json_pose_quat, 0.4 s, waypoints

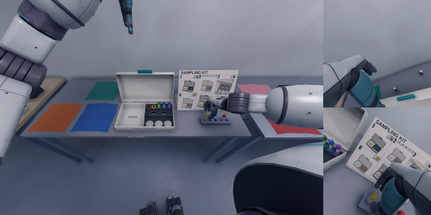R 467 -418 111, 0 0 -100, 97 -24 0, 44, tips 21 26 153, 30 90 155, 6 90 154. L 786 -20 529, -1 0 -100, -100 0 1, 119, tips 22 14 152, 30 -130 154, 6 -130 154. Base. Head -14 50. Camera 129 -17 674, 62 -16 -77, -24 -97 0
{"right": {"position": [0.467, -0.418, 0.111], "rotation": [0.001, -0.787, -0.617, 0.001], "gripper": 0.044, "thumb": [0.021, 0.026, 0.153], "index": [0.030, 0.090, 0.155], "middle": [0.006, 0.090, 0.154]}, "left": {"position": [0.786, -0.020, 0.529], "rotation": [0.002, 0.707, -0.708, -0.002], "gripper": 0.119, "thumb": [0.022, 0.014, 0.152], "index": [0.030, -0.130, 0.154], "middle": [0.006, -0.130, 0.154]}, "base": [0.000, 0.000, 0.000], "head": [-0.244, 0.873]}

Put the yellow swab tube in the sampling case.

{"right": {"position": [0.467, -0.419, 0.087], "rotation": [0.002, -0.788, -0.616, 0.001]}, "left": {"position": [0.785, -0.022, 0.530], "rotation": [0.001, 0.706, -0.708, -0.002]}, "head": [-0.245, 0.873]}
